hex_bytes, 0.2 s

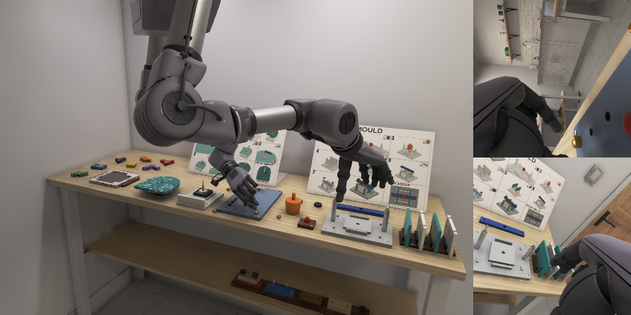R 287 290 737, 11 99 8, 80 -14 59, 96, tips 15 -12 123, 26 105 124, 5 106 125, -16 106 122, -40 102 103. L 71 464 1027, 73 64 -23, 10 24 97, 16, tips 15 -24 125, 22 -65 126, 5 -44 74, -11 -40 66, -27 -38 59. Base. Camera 511, 1 28 96, 100 -2 0

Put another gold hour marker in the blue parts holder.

80080080080080080000080080080080080080080080080080080080080080080079A82D7557DF8386AEDC77FD7E37FE800800800800800800800800800800800800800800800
